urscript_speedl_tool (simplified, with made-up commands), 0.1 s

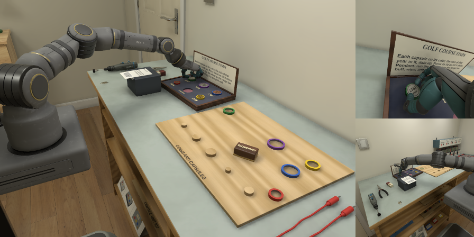R 63 432 1103, 6 91 42, 99 0 -13, 15, tips 14 20 91, 14 57 92, 5 37 57. Base. Camera 456, 0 50 87, 100 0 0

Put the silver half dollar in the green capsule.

speedl(in_tool([-0.003, 0.005, 0.000, 0.00, 0.00, 0.00]), a=5)
rq_move(216)
set_thumb([0.000, 0.000, 0.000])
set_index([-0.002, 0.015, 0.013])
set_middle([0.000, 0.000, 0.000])
set_base([0.000, 0.000, 0.00])
